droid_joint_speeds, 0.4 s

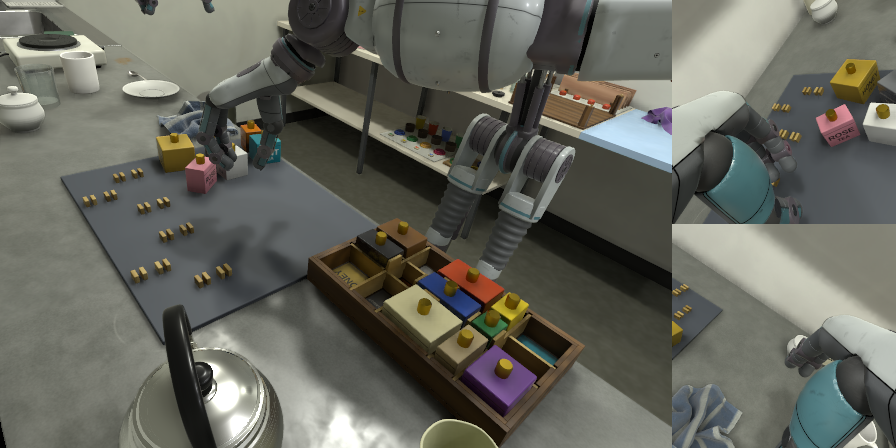R joints 19 68 12 108 66 -79 13, 591 -572 1163, 0 0 -100, 100 0 0, 119, tips 21 -14 152, 30 130 154, 6 130 155. L joints 92 29 -94 97 60 -51 37, 714 -78 1025, 1 -1 -100, -76 65 -1, 28, tips 21 -34 153, 34 -82 155, 9 -82 154. Torso joints 554. Base. Camera 1029 478 1339, -57 -59 -56, -76 64 10

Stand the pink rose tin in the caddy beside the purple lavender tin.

[0.00, 0.00, 0.00, 0.00, 0.00, 0.00, 0.00, 0.00, 0.000, 0.000, 0.000, 0.000, 0.000, 0.000, 0.000, 0.000, 0.000, -0.03, -0.49, 0.02, -0.31, -0.25, -0.25, 0.52, 0.77, 0.000, 0.000, 0.000, 0.000, 0.000, 0.000, 0.000, 0.000, 0.000, -0.001, 0.000, 0.000, 0.000]
